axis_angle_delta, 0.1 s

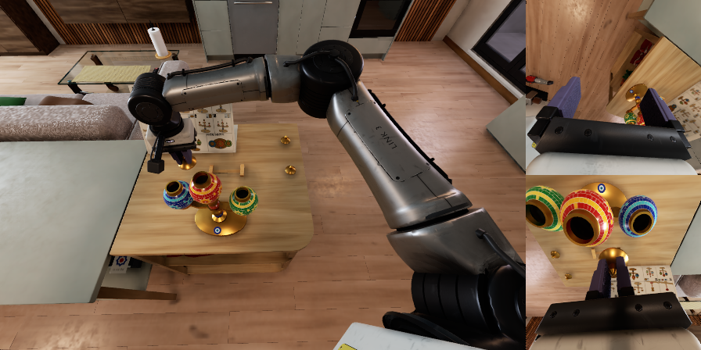R 595 -107 337, -1 0 -100, 54 84 0, 13. L 420 310 445, 0 0 -100, 93 -36 0, 94. Base. Camera 212 -46 752, 40 -36 -84, -66 -75 0

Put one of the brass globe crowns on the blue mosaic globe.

right position: 0.8 4.9 -0.8; rotation: 0.00 0.00 1.00 5.0; gripper: 0.0
left position: 0.0 0.0 0.0
base: 0.0 0.0 0.0
